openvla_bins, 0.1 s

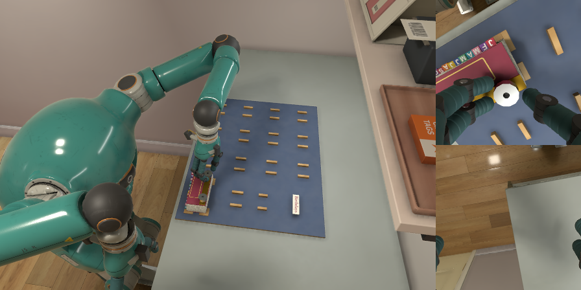R -161 258 708, 0 71 70, 27 -68 68, 126, tips 0 -75 146, 12 74 147, -12 74 147. L -29 82 1142, 0 71 71, 64 -54 54, 28, tips 0 23 146, 12 -22 146, -12 -22 147. Base. Camera 1754, 0 -71 -70

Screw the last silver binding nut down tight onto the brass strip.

128 128 128 128 128 128 255 128 128 128 128 128 128 128 128 128 128 128 128 128 127 127 57 128 128 128 128 128 128 128 128 128 128 128 128
